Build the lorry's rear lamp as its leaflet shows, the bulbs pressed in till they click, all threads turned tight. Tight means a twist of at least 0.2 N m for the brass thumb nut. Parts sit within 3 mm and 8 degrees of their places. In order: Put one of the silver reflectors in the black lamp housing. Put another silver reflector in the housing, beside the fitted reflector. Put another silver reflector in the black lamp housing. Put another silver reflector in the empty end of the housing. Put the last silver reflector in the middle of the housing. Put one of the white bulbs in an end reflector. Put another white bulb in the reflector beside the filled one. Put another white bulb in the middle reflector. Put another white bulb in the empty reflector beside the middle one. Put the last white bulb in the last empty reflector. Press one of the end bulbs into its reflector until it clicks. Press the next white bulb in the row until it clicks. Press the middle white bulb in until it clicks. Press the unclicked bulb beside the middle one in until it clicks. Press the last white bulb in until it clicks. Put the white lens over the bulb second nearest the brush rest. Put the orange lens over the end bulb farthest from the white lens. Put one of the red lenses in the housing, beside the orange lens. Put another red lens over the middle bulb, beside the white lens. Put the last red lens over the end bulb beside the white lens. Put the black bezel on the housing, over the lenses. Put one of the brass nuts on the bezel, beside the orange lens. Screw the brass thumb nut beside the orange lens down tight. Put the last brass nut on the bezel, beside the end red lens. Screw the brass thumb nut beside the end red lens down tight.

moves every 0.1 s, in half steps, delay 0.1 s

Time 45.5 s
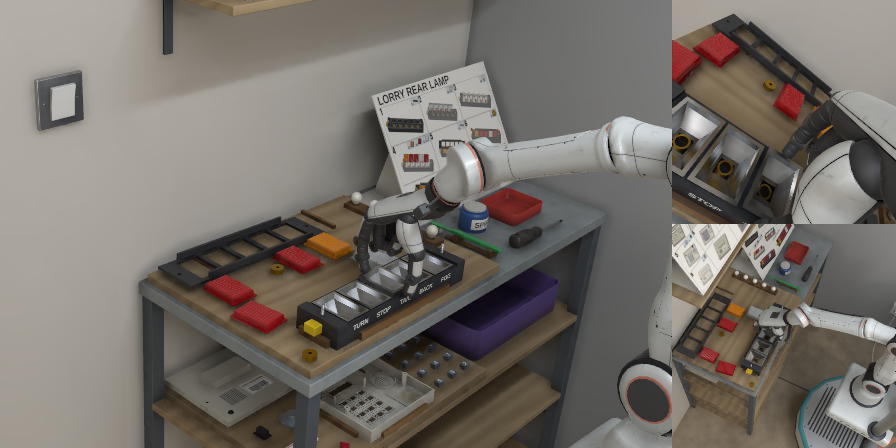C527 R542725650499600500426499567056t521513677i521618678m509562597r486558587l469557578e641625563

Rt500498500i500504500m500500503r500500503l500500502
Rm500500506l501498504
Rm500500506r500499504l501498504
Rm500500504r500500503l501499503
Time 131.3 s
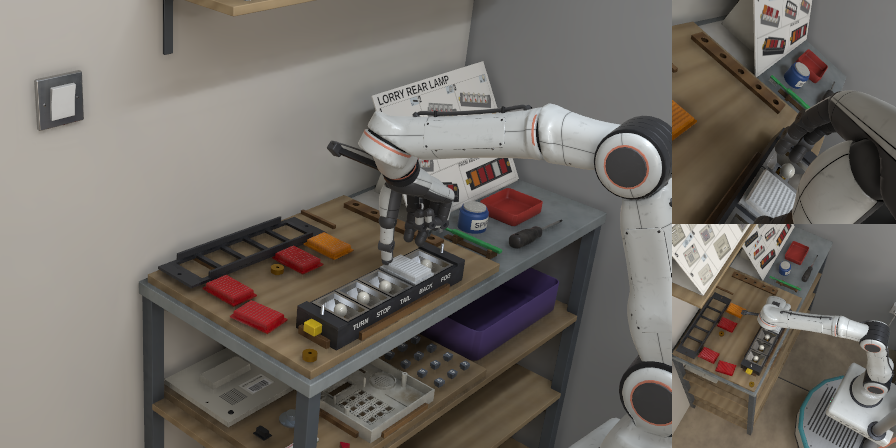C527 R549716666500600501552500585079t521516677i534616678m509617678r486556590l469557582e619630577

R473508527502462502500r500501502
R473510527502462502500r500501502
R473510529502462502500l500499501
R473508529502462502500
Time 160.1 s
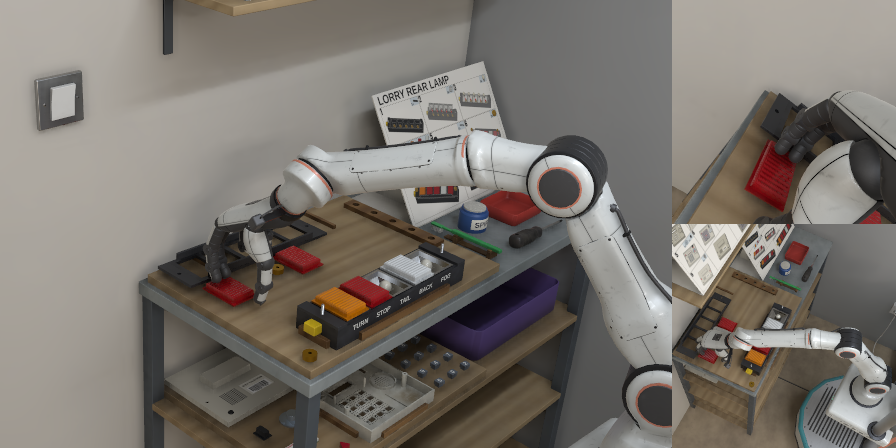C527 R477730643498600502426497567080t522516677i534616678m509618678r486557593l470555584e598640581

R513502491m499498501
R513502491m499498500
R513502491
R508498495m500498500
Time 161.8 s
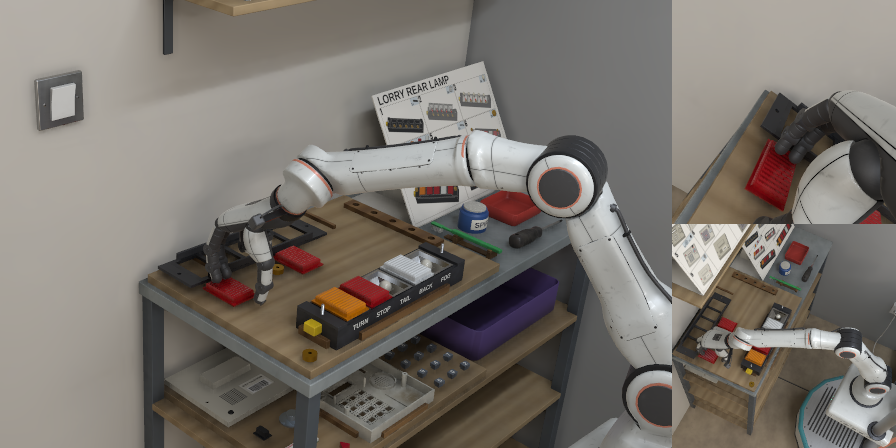C527 R477730643498600502426497567080t522516677i534616678m509618678r486557593l470555584e598640581

R519506486
R519506486m500498501
R519506486m500497501
R517506486
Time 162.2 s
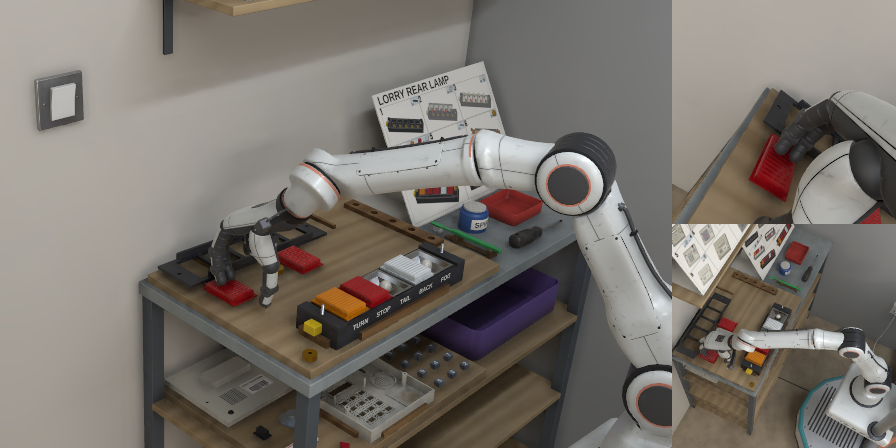C527 R479730641498600502426497567080t522516677i534616678m509619678r486557593l470555584e600639580

R517506486m500496500
Rm500496500
R508506495
Rm499496500
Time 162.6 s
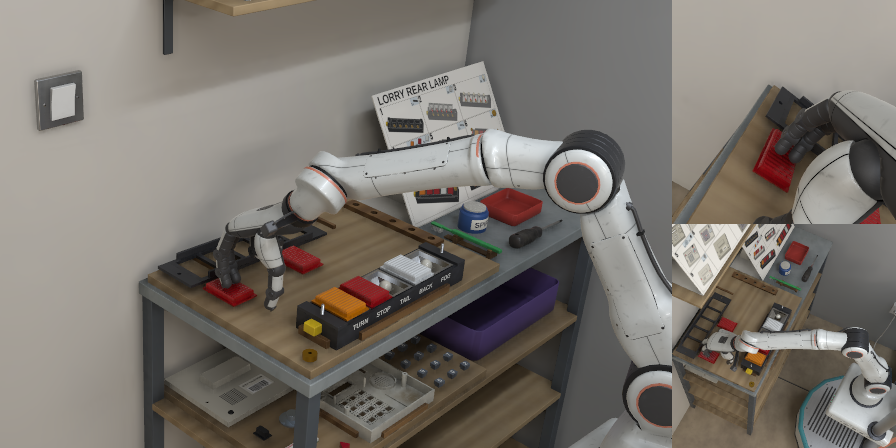C527 R481730639498600503426496567080t522516677i534616678m509618678r486557593l470555584e602637579

hold
R504504500
R502496502
R499488506498502498500
R487488511498502500500m501500500
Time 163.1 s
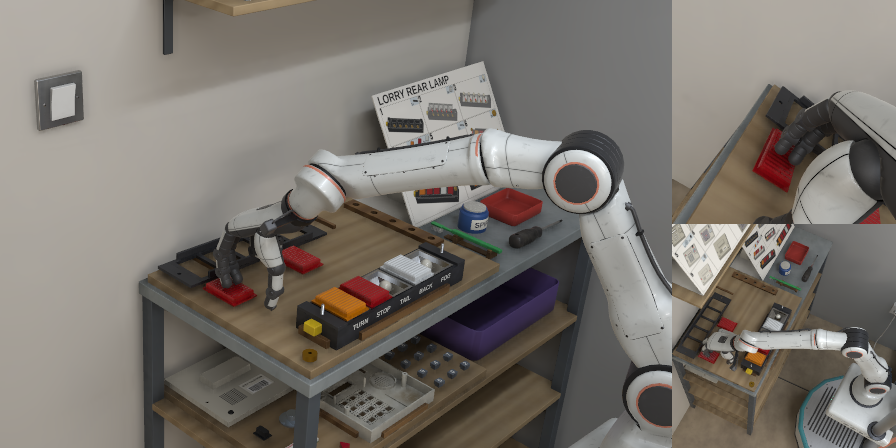C527 R481730639498600502426498567078t522516677i534616678m508614678r486557593l470555584e602637579

R478492518m501502500
R474498523m500503500
R474500525m500502500
R480500520
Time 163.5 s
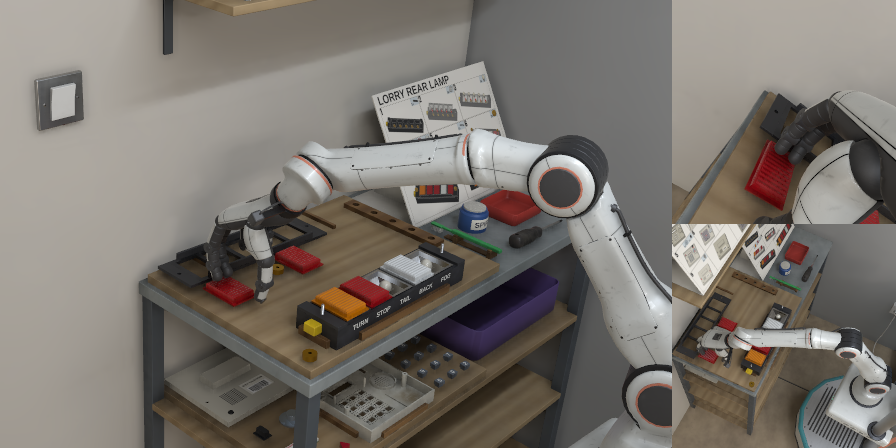C527 R476729644499600501426499568079t522516677i534616678m509616678r486557593l470555584e597641581

R485502516
R495504509
R502508502
R504504498
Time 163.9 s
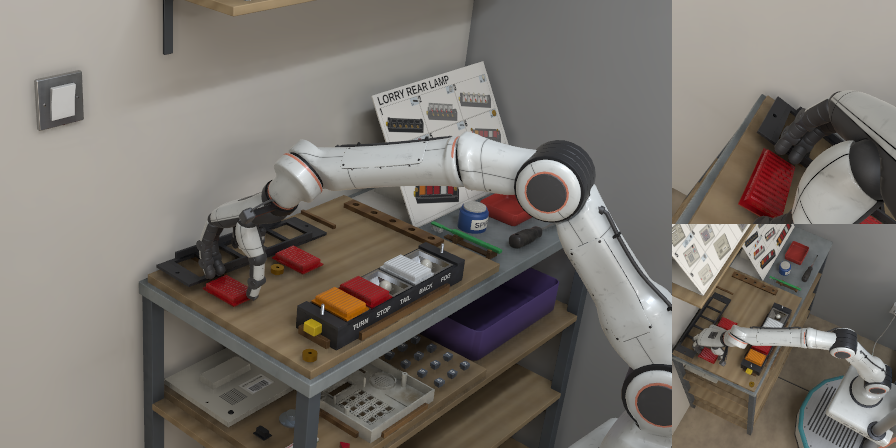C527 R473730646499600501426498568079t522516677i534616678m509616678r486557593l470555584e594644584

R506502495m500501500
R509500493
R511498491
R513498491
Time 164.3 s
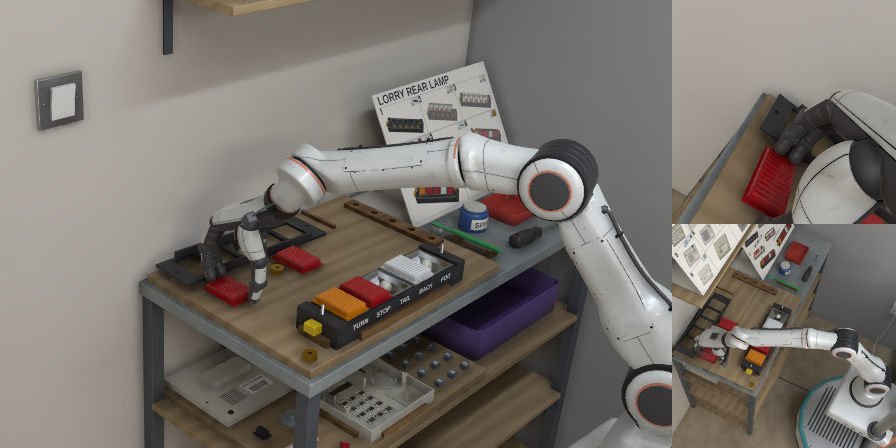C527 R474731645498600501426498568080t522516677i534616678m509618678r486557593l470555584e595643583

R515498490m500499500
R515500488
R515500488m500498500
R513500489
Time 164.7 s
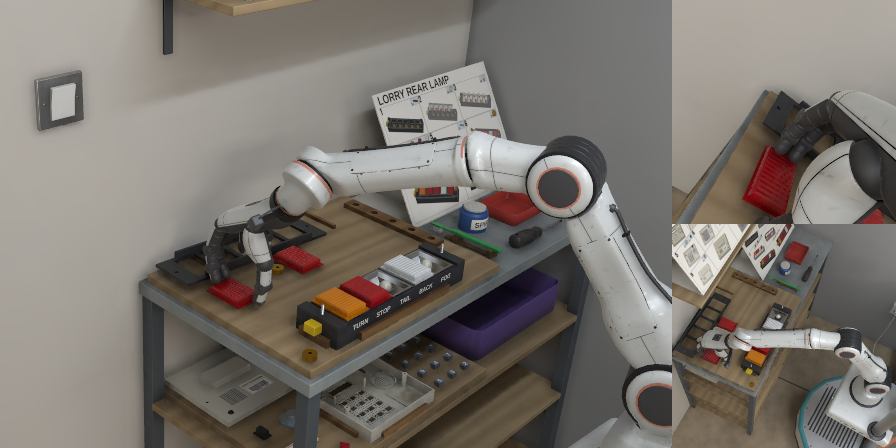C527 R476731643498600501426497568080t522516677i534616678m509618678r486557593l470555584e597641582

R513500491m500497500
R508498495
R502496502m500497500
R495494509
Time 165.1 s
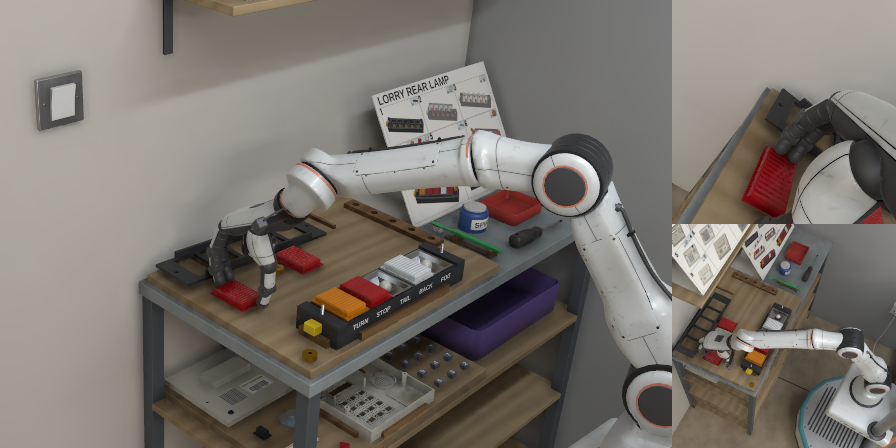C527 R478730642498600501426498568079t522516677i534616678m509617678r486557593l470555584e599640581

R491494511
R493494509m500501500
hold
hold
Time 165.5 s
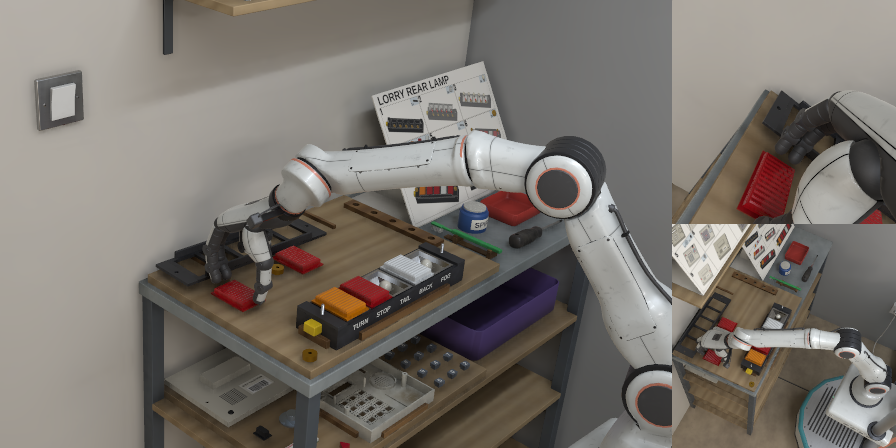C527 R476730644499600501426498568079t522516677i534616678m509616678r486557593l470555584e597641582

hold
R500504500
R498510502500498500500
R500514502
R502512502
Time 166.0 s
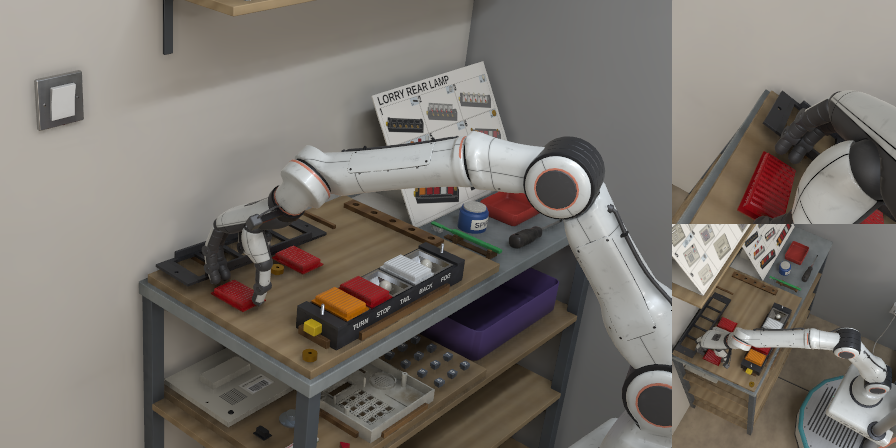C527 R476731644499600501426498567079t522516677i534616678m509616678r486557593l470555584e596642582

R504508500
hold
R502496500
hold
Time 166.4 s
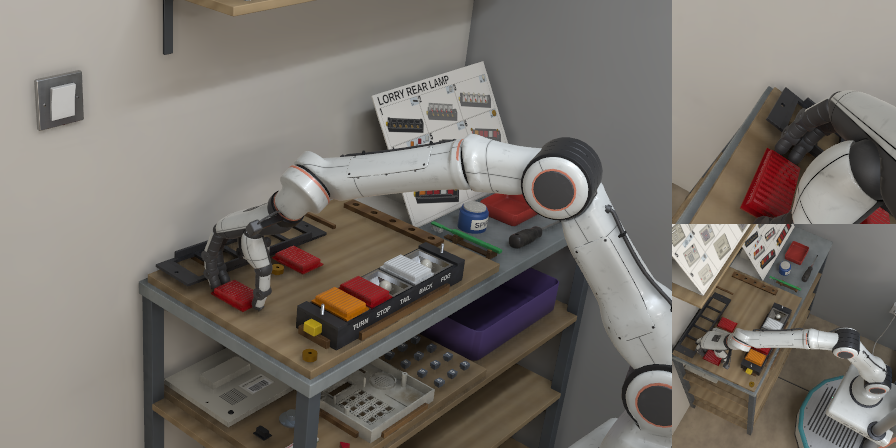C527 R476733644499600501426498567079t522516677i534616678m509616678r486557593l470555584e596642582

hold
hold
Rt500506500i500495501m500495500
Rt500510500
Rt500505500i500495500m500495500
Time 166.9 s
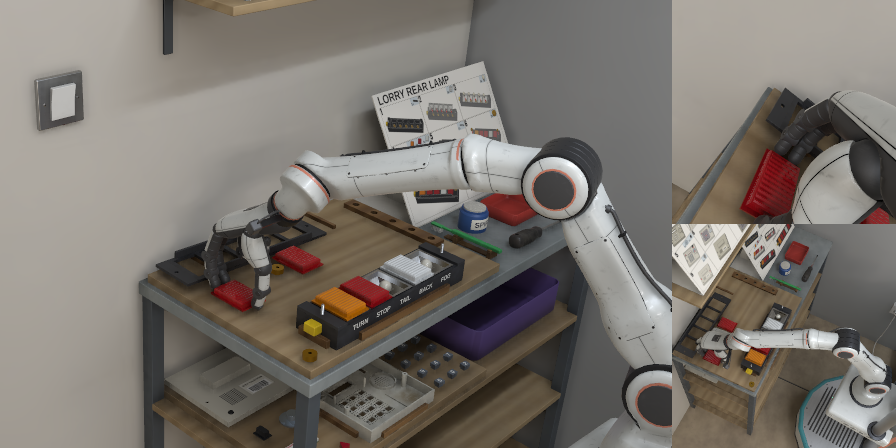C527 R476733644499600501426498567074t522519677i534613678m509614678r486557593l470555584e596642582

Rt500501500i500499500m500499500
Rt500504499i499497499m500497499r500501498l501501498
Rt500506499r500500496l501501496
Rt500507499i500496499m500496499r500500496
Rr500500496l501501496
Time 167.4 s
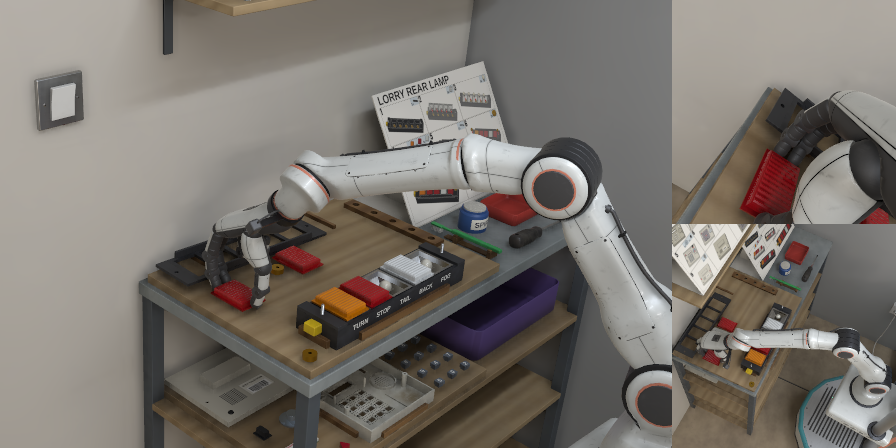C527 R476733644499600501426498567071t522520676i534612678m509612678r486557591l470556582e596642583

Ri500497500r500500496l501501497
Rr500501496l500501497
Rr500501496l500501497
R504496500
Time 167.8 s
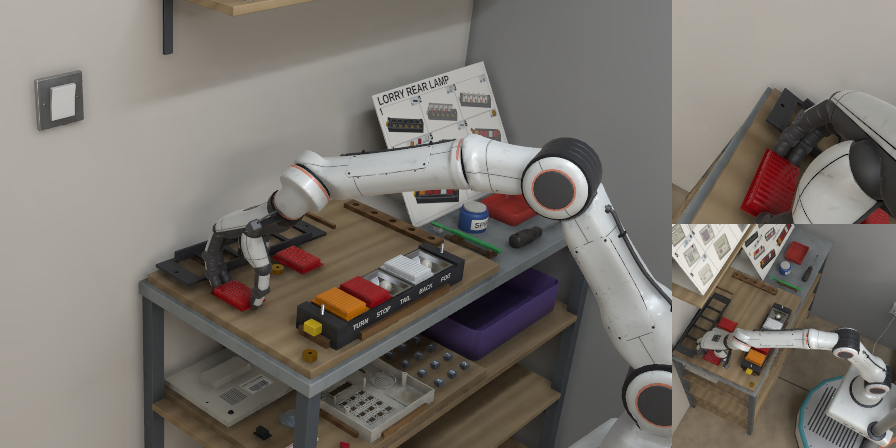C527 R476733644499600501426498567071t521520676i534612678m509612678r486558586l470557577e596642582

R504492500r499501497l500501498
R504484500
R502472502
R520464504r500502499l500500499
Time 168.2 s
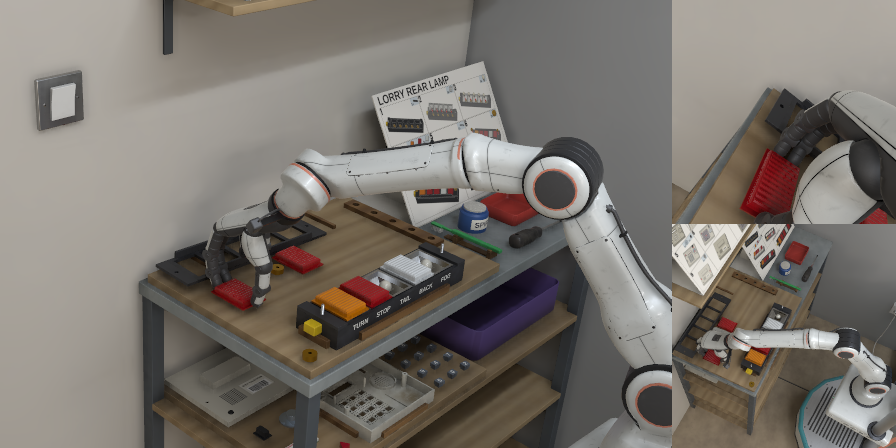C527 R476732644499600501426498567071t521520676i534612678m509612678r486558582l469559575e596642582

R553462505
R581466508
R596468511
R600472512
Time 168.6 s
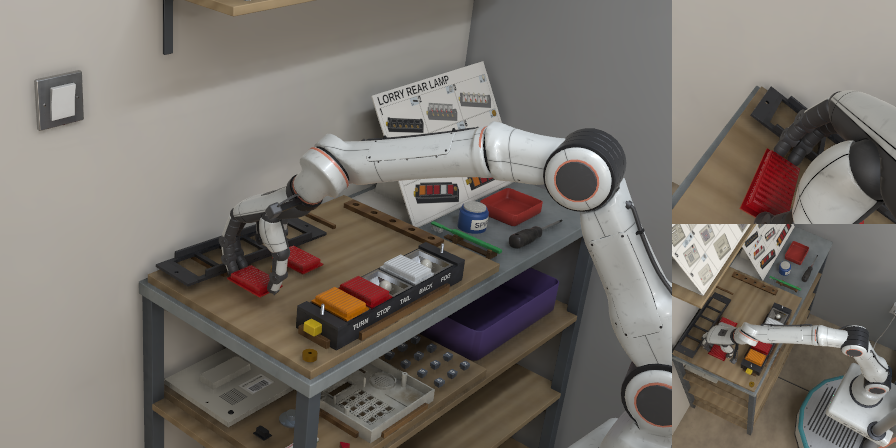C527 R485725645498600501426498567071t521520676i534612678m509612678r486560582l469559574e605636580

R599474510500500498500
R604474512
R602474512
R600474512
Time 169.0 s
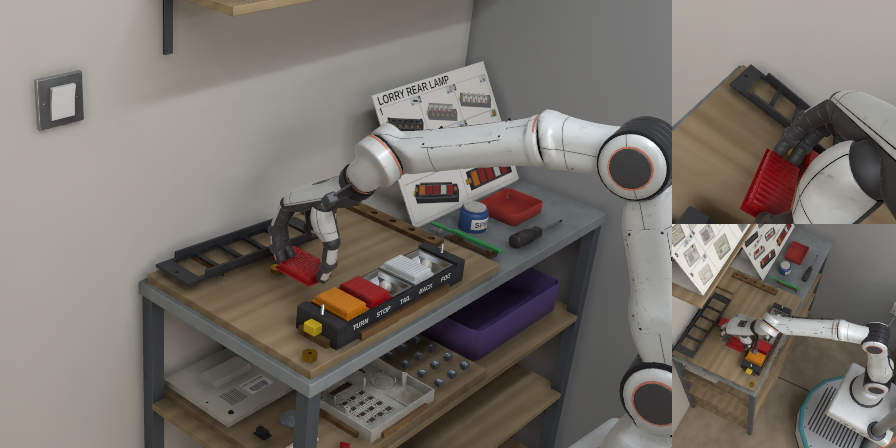C527 R510718648497600502426497567071t521520676i534612678m509612678r486560582l469559574e625627573

R602474512
R599478510
R599486510
R581502510
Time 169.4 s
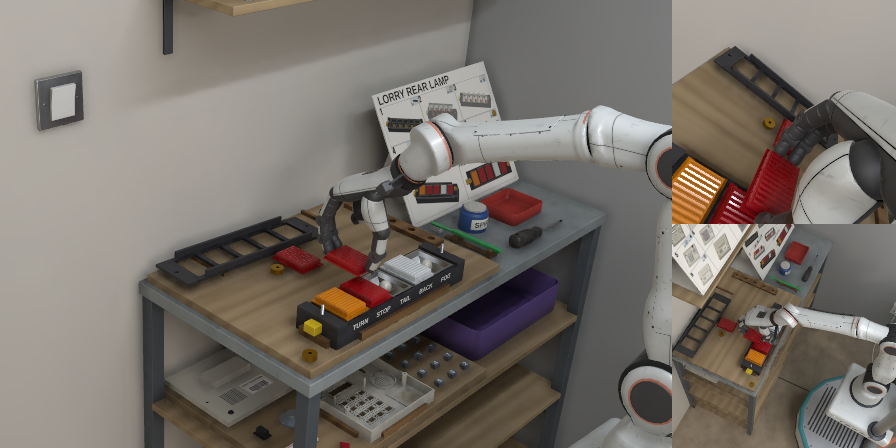C527 R528714650497600502426497567071t521520676i534612678m509612678r486560582l469559574e636625567

R553526507
R526532503
R510516501
hold
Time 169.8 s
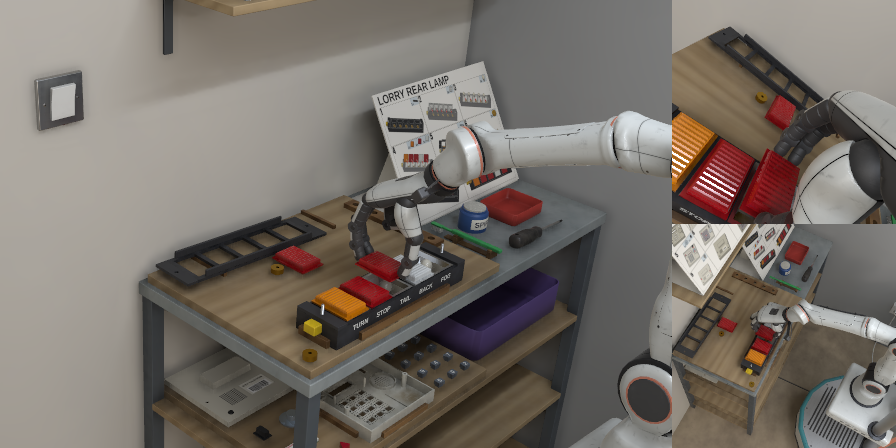C527 R541718651498600501426497567071t521520676i534612678m509612678r486560582l469559574e642625562

R502498500
hold
R504506498
R509516491
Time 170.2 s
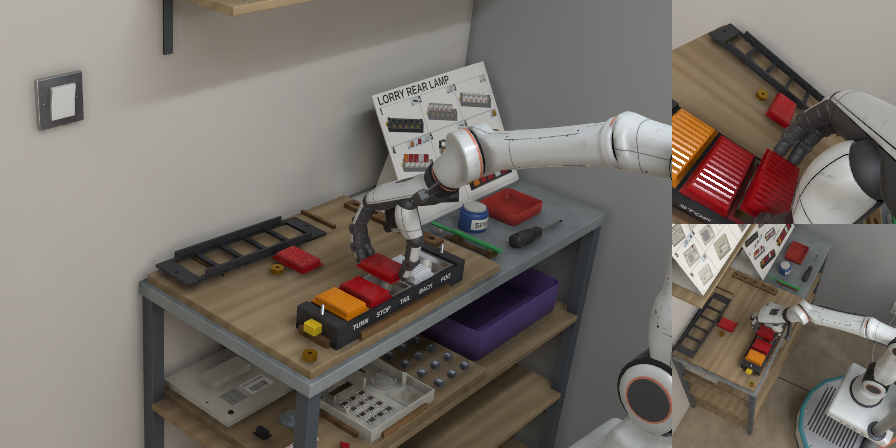C527 R541718651499600501426498567071t521520676i534612678m509612678r486560582l469559574e641625563

R511520489500502500500
R505514493t501506500
R502506500
R502506500
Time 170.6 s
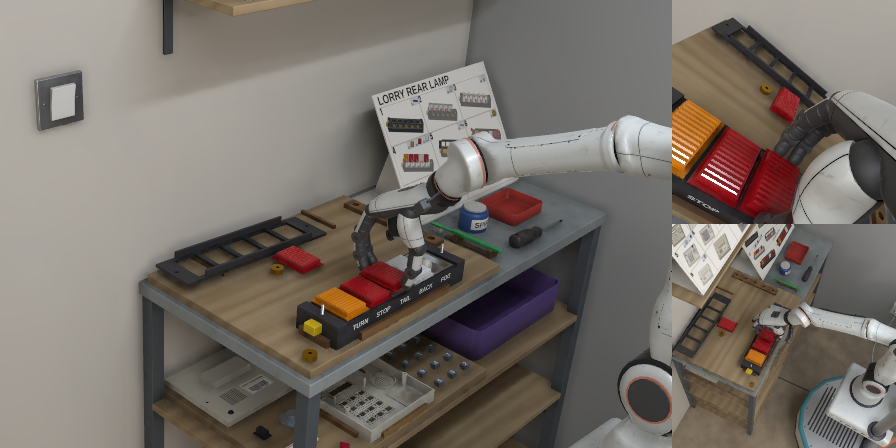C527 R542722650499600501426498568071t522520676i534612678m509612678r486560582l469559574e642625562

R502506500
R502508500
R502508500
hold
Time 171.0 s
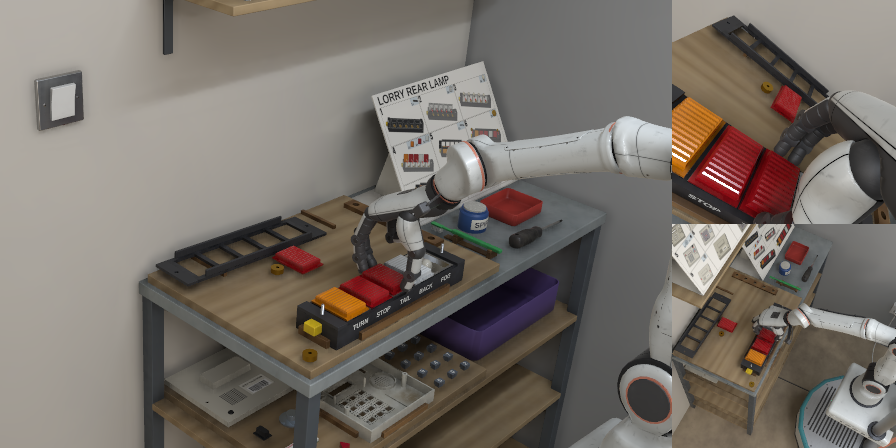C527 R542723650499600501426498567071t522520677i534612678m509612677r486560582l469559574e642625562

hold
Rt500505500m500498500
Rt500502500i500499500m500499500
Rt500499500i500501500m500501500
Rt500499500i500502500m500501500
Rt500498500i500502500m500502500
Rt500497500i500503500m500503500
Rt500497500
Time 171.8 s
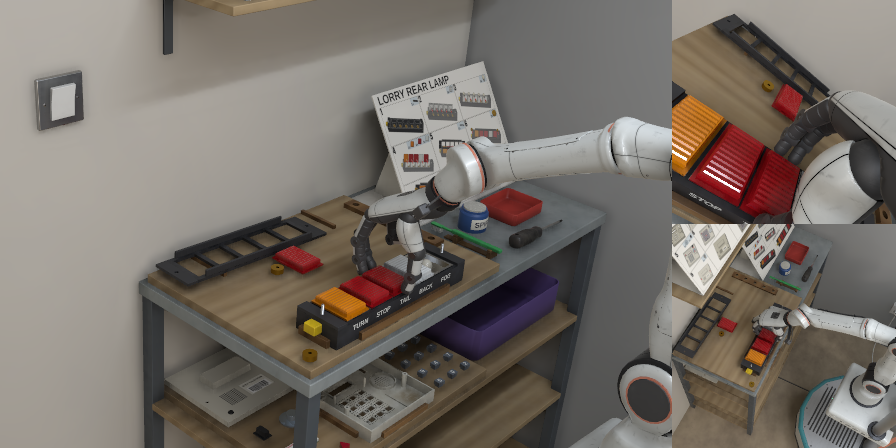C527 R543724650499600501426498568075t522518677i534614678m509614678r486560582l469559574e641625563

hold
hold
Rr500499503l501498503
Ri500501500r500500505l501497505
Rm500501500r500499506l500499503
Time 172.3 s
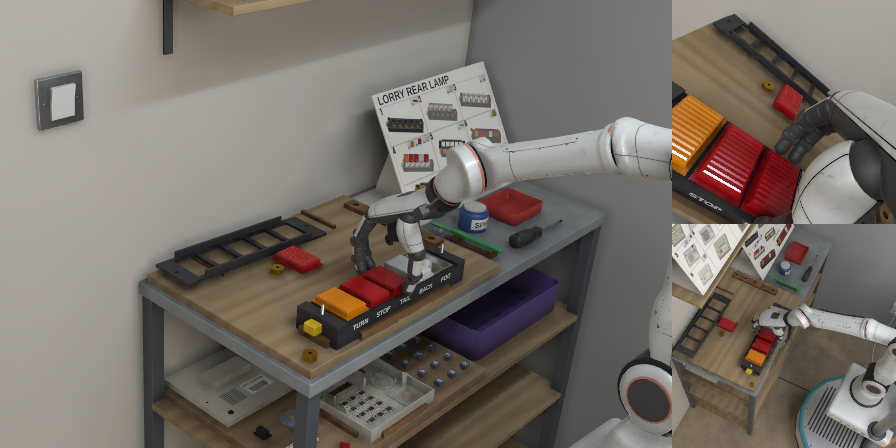C527 R543724650499600501426498568079t522516677i534616678m509616678r486559584l469557576e641625563

Rr500500505l501498504
R500494500t500501500l501498504
R500474502r500500503
R495456507r500500503l500500502
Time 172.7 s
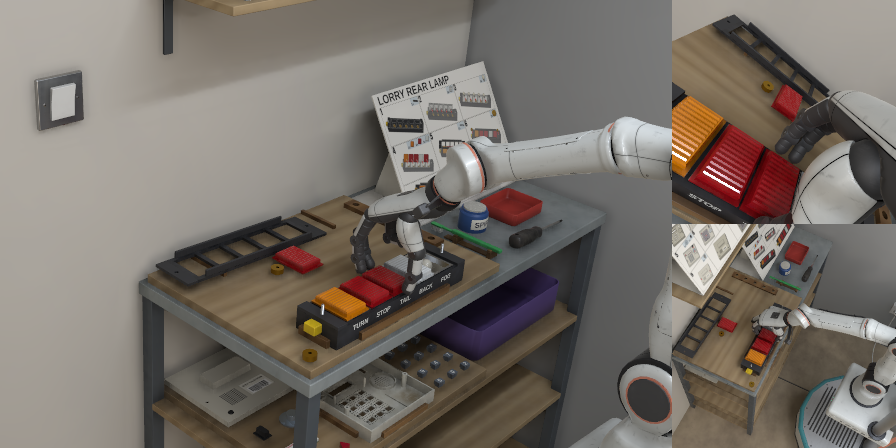C527 R542723650499600501426498568079t522516677i534617678m509617678r486559590l470554581e641625563

R468462525r500499502l500501502
R438482546r500499502
R422502560l500501502
R416510563r500499501
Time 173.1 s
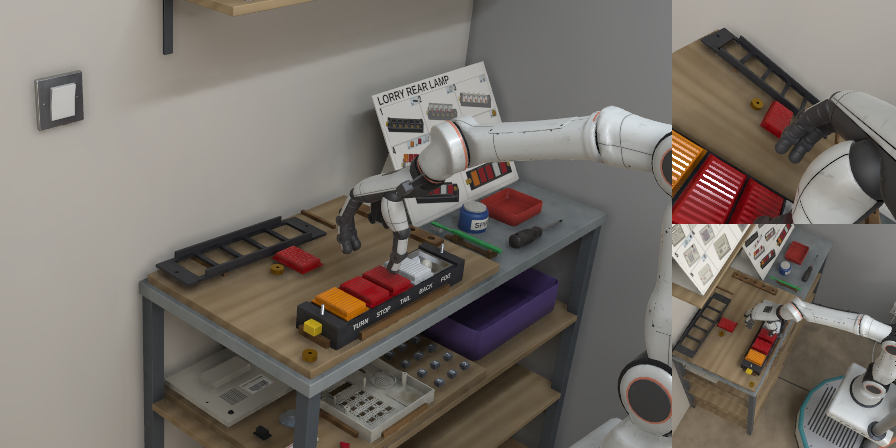C527 R531717659499600501426499568079t522516677i534617678m509617678r486558593l469555584e632626571

R418514562
R416516565l501500500
R418516564
R422520560
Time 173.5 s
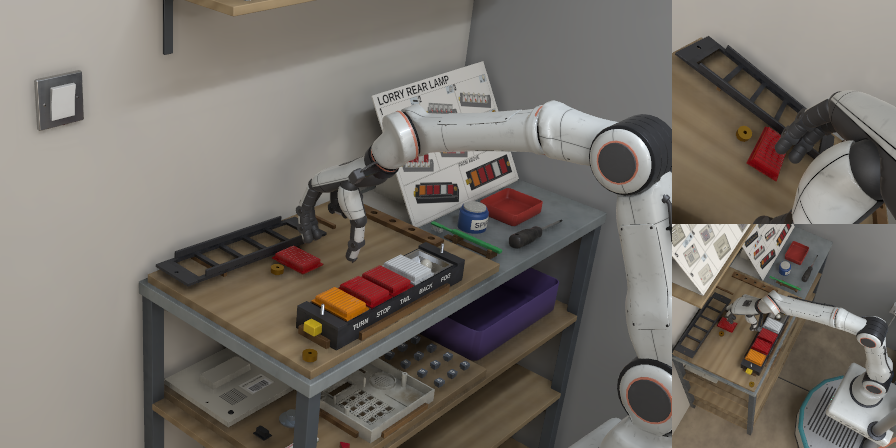C527 R512721673500600500426500567079t522516677i534617678m509617678r486557593l470556585e615633586

R442530544
R464536526502500504500
R485524512
R496508502
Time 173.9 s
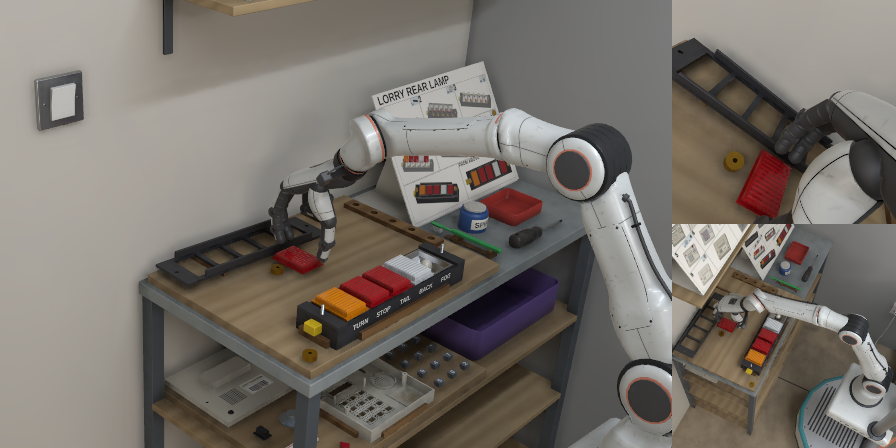C527 R503727679500600500426500567079t522516677i534617678m509617678r486557593l470555585e607640593

R502498500
hold
hold
R502502500
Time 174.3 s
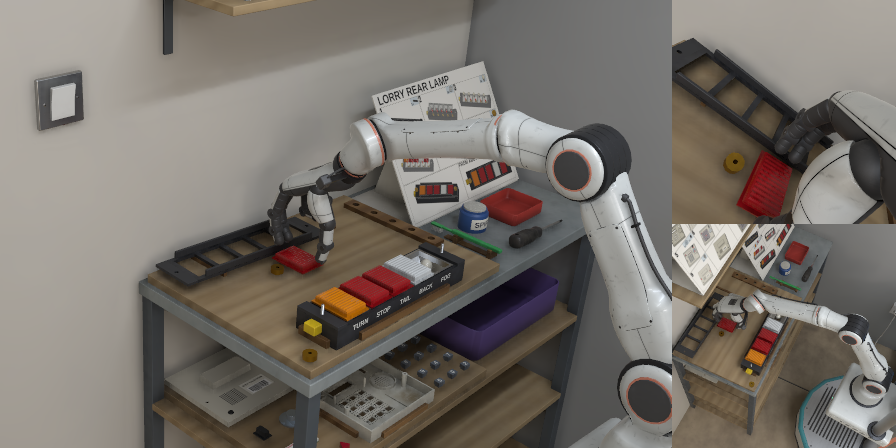C527 R503727680499600501426499567079t522516677i534617678m509617678r486557593l470555585e607639593

R502506500500498502500
R502510500
R502512500
R502510500
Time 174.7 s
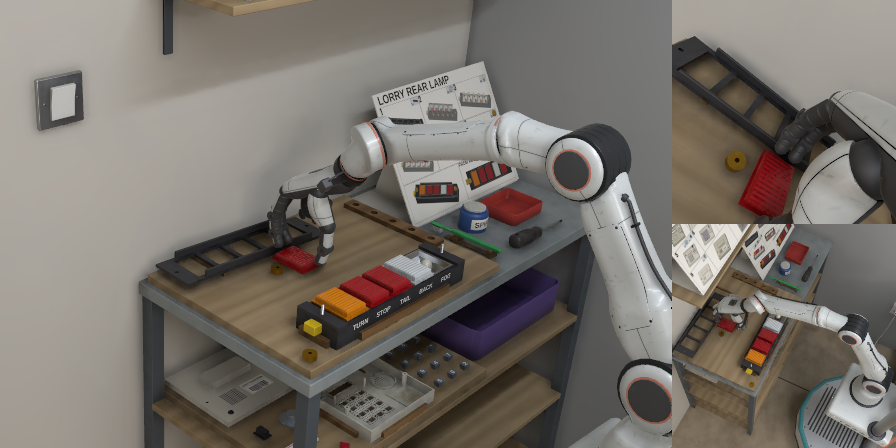C527 R503729680498600501426498567079t522516677i534617678m509617678r486557593l470555585e607640593

hold
R506500495
R509500491
R511498491
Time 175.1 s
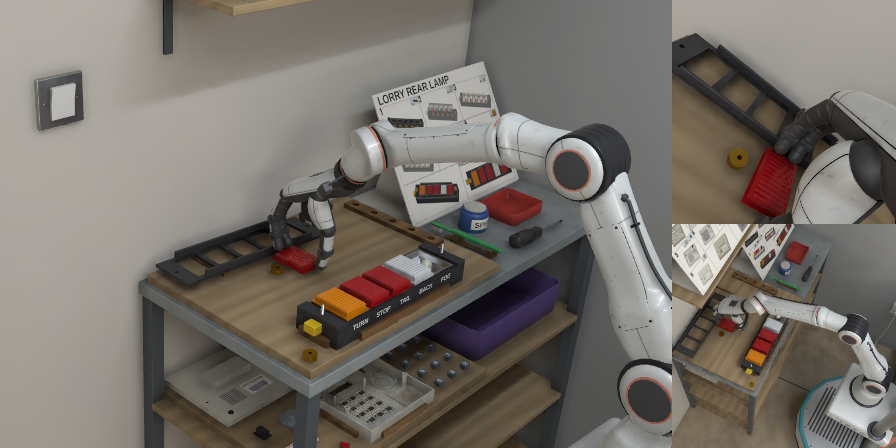C527 R504731679498600501426498567079t522516677i534617678m509617678r486557593l470555585e607640593

R511498491
R511498491
R511500491
R511500491m499499500
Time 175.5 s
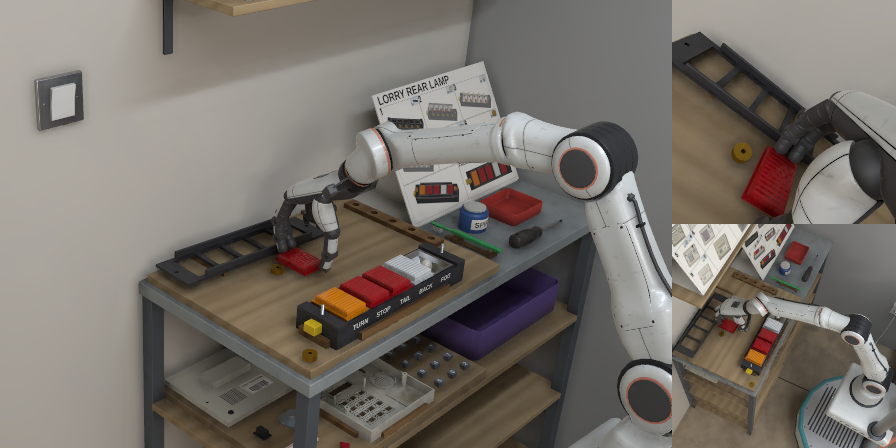C527 R506731677498600501426498567080t522516677i534617678m509618678r486557593l470555585e609638592

R511498491
R506498495m499498500
R500498502
R495498509m500499500
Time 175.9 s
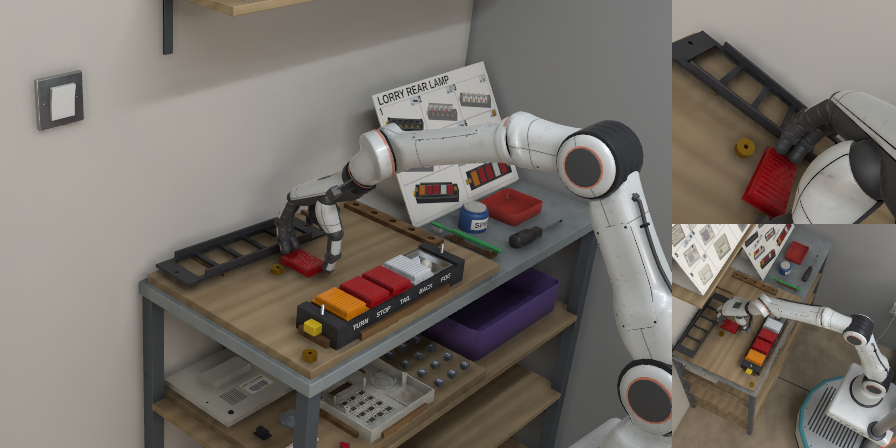C527 R507731676498600501426498567079t522516677i534617678m508617678r486557593l470555585e610637590

R491500511
R493508507m501500500
R498516502
hold
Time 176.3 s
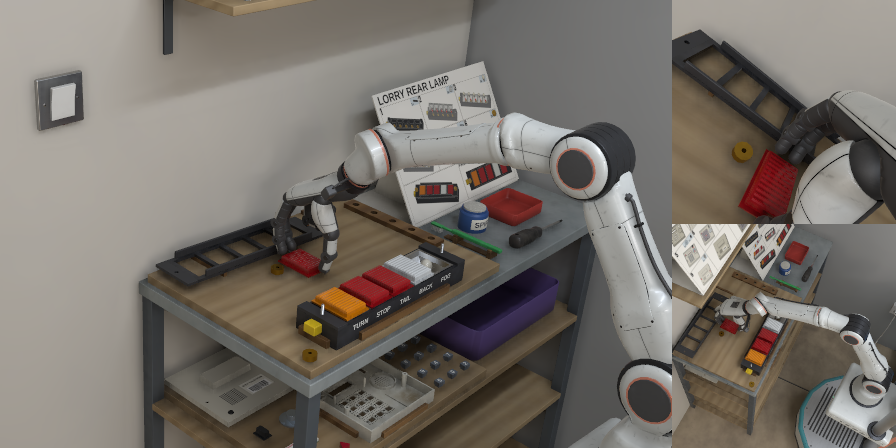C527 R505732678498600501426498567079t522516677i534617678m509616678r486557593l470555585e608638592

R502502500
Rm500501500
hold
Rt500501500i500499500m500499500
Rt500505500i500493500m500495500
Ri500495500
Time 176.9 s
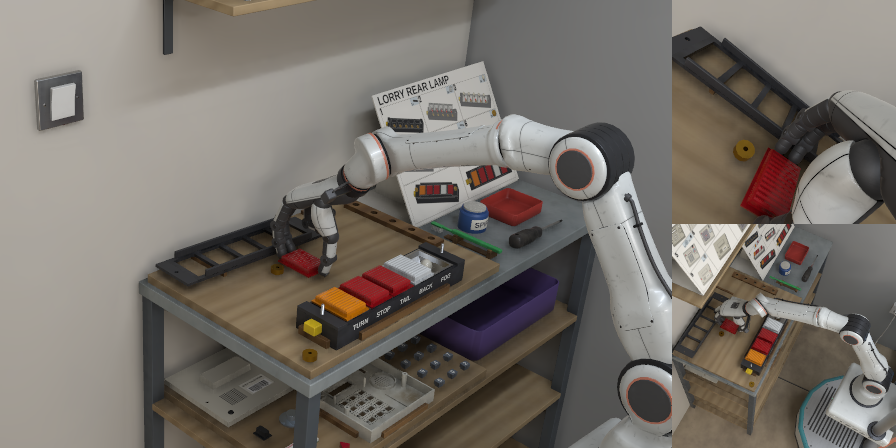C527 R505733678498600501426498567079t522517677i534617678m509616678r486557593l470555585e608639592

Rt499505500i500495500m500495500
Rt500502500i499499500m499500500
Rt500506500i499498500m500498500r500500497l500501497
Rr500500496l501500496
Rt500507500i500496500m500497500r500500496l501501496
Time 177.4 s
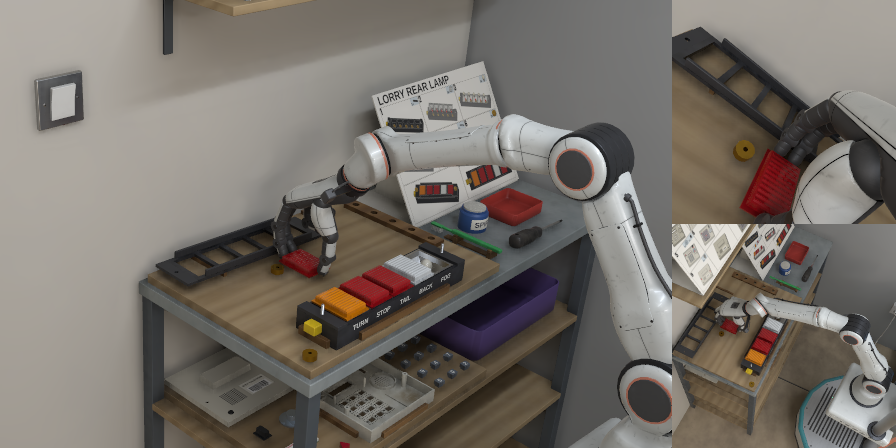C527 R505733678498600501426498567072t521520677i533613678m509613678r486557592l470556583e608639592

Rt500506499m500496499r500500496l501501496
Rt500506499r500500496
Rr499501496l500501497
Rr499501496l500501497
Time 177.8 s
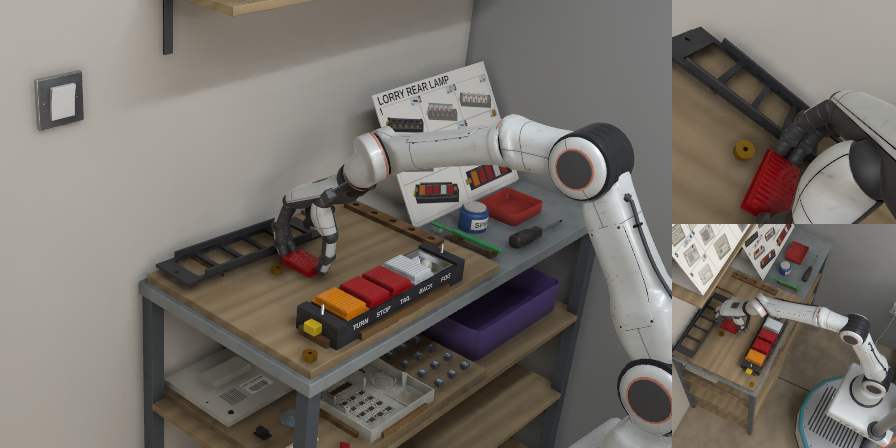C527 R505733678498600501426498567071t521520677i534612678m509612678r486557587l470557578e608639592

R502496500
R502492500r500501497l500501498
R504482500
R506468499
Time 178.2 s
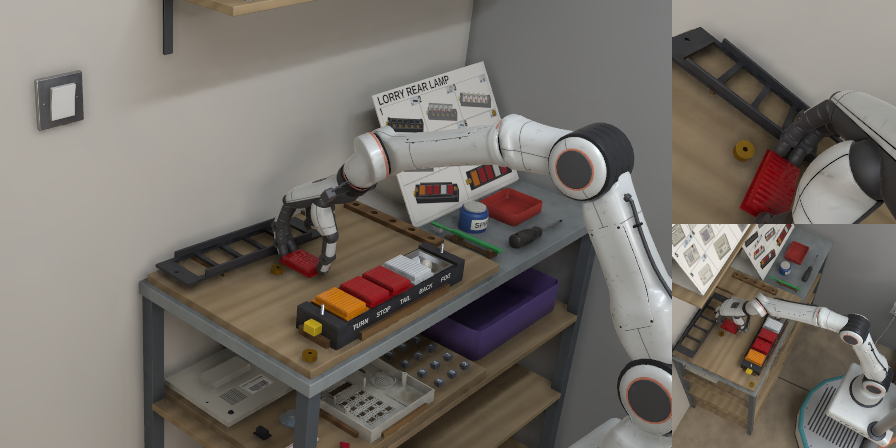C527 R505732678498600501426498567071t521520677i534612678m509612678r486559582l469559575e608639592

R528460497r500502499
R562460496
R588462495
R598468494
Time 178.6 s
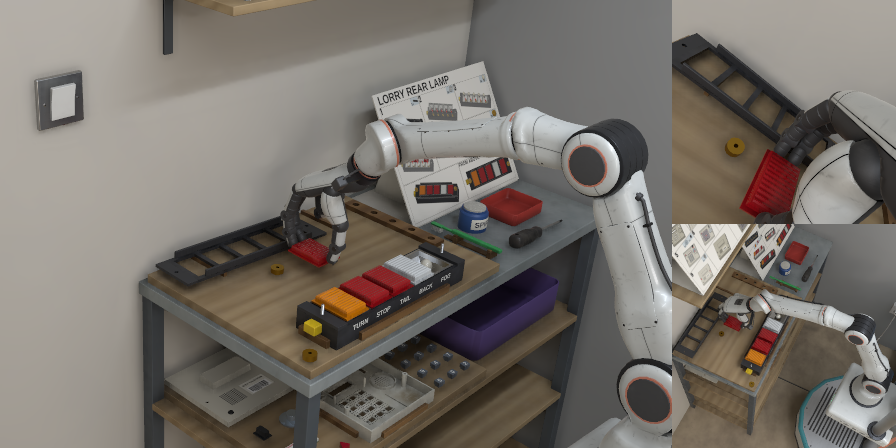C527 R512725678498600501426498567071t521520677i534612678m509612678r486560581l469559574e614635589

R604470492
R604470492
R604470494
R604472494498500498500
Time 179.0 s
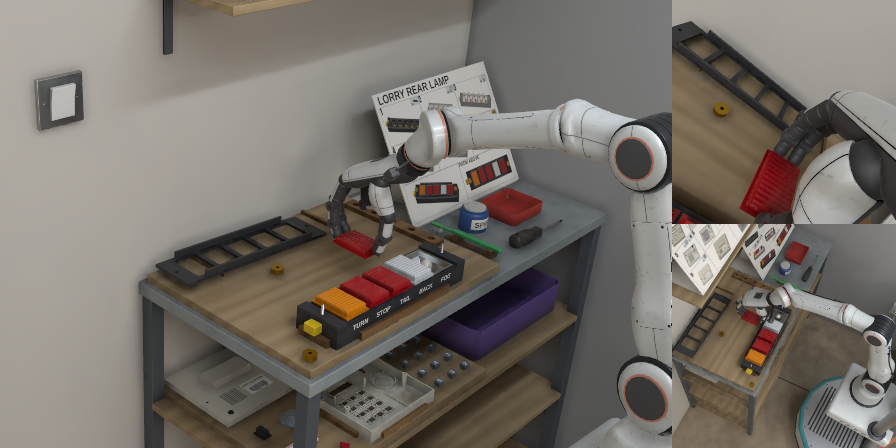C527 R536718676497600502426496567071t521520677i534612678m509612678r486560581l469559574e630627577

R602474492
R598482492
R580502494
R552528497
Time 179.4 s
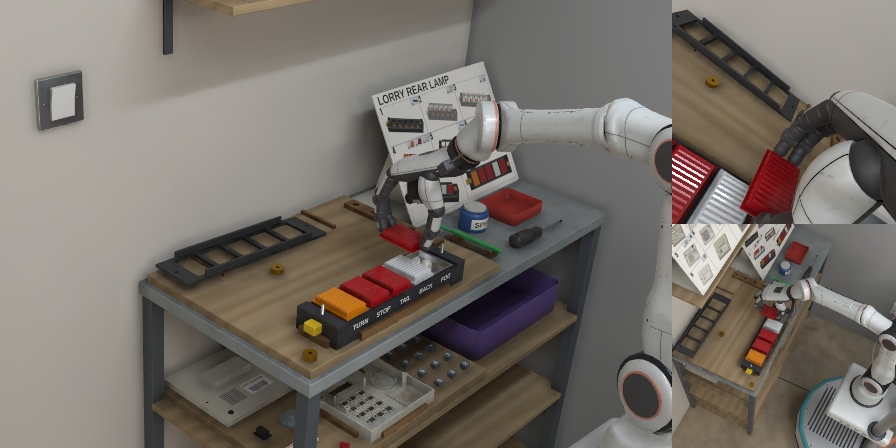C527 R555714674496600502426496567071t521520677i534612678m509612678r486560581l469559574e638625570

R524532498
R508516499
hold
hold
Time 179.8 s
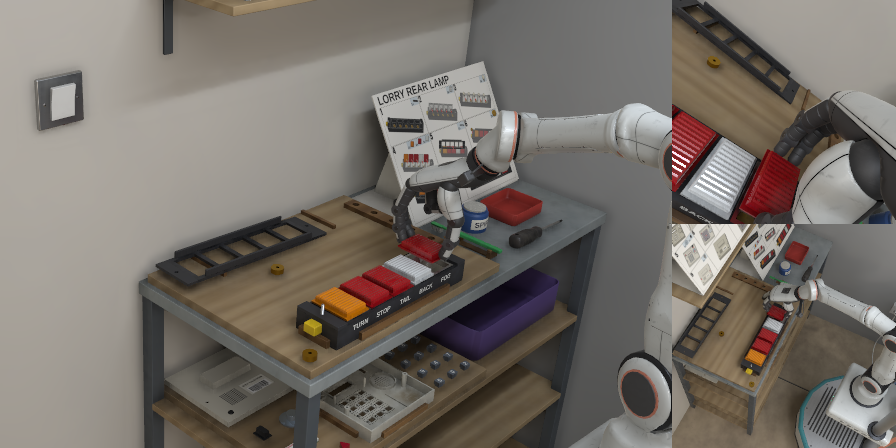C527 R561718674497600501426497567071t521520677i534612678m509612678r486560581l469559574e639625568

R508510495500498500500
R513520491500496500500
R511516493
R504508496
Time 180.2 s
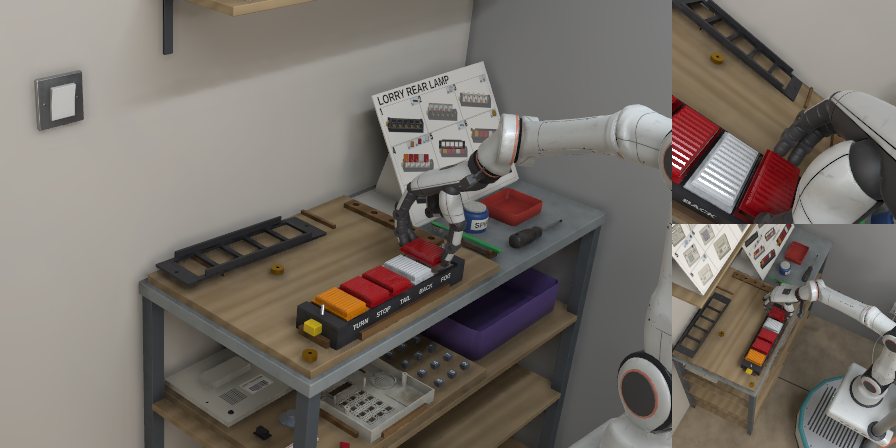C527 R563721673497600501425498566071t521520677i534612678m509612678r486560581l469559574e640625568

R500504498
R500506500498500500500
R502508500
R502508500
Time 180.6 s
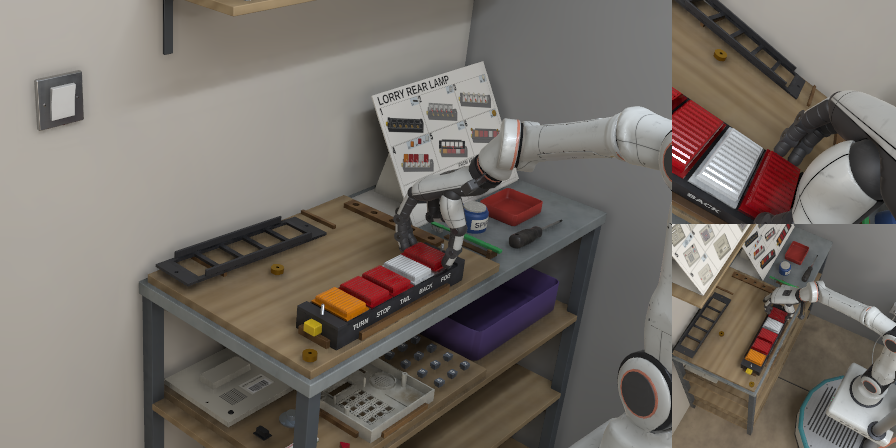C527 R563722673497600500424498565071t521520677i534612678m509612678r486560581l469559574e639625568

R502504500
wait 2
Rt501505500i500497500m500498500
Rt500502500i500499500m500499500
Rt500499500i500501500m500501500
Rt500499500m500501500
